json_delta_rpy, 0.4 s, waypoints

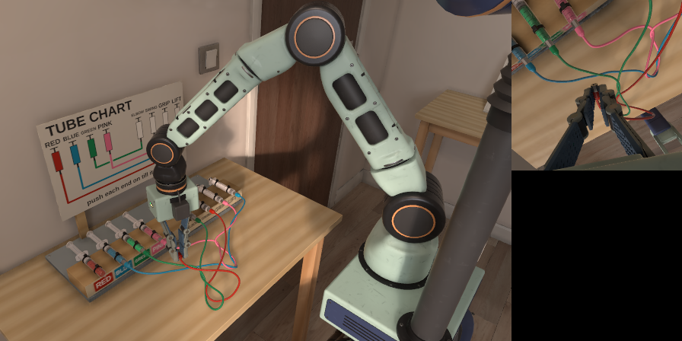R 446 227 113, -2 -1 -100, -30 -95 2, 10. Base. Camera -118 660 781, 53 -66 -53, -76 -64 4

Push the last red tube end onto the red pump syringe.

{"arm": {"position": {"x": 50.3, "y": 118.6, "z": -13.2}, "rotation": {"roll": 0.6, "pitch": -0.3, "yaw": 15.3}, "grip": 0.00}}
